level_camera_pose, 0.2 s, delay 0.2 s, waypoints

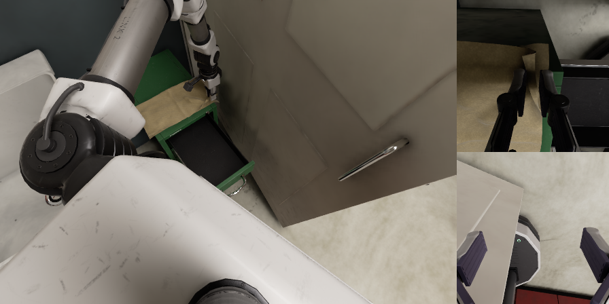R 502 658 202, 0 100 0, 80 0 -60, 96. L -72 770 570, -1 100 -1, 58 0 -81, 14. Camera 1421, 0 93 38, 100 0 0
R625664300500600500580500440096 L482692393499600499558500419014

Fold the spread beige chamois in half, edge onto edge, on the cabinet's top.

L483684392500600498545498411033
